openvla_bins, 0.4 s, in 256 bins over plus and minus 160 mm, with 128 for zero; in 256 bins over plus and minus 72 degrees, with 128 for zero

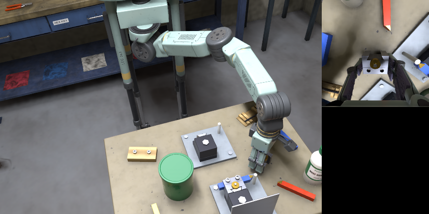R 320 166 990, 11 68 72, -63 61 -48, 56. Base. Camera 903, -11 -68 -72

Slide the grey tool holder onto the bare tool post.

79 81 113 131 144 145 97 128 128 128
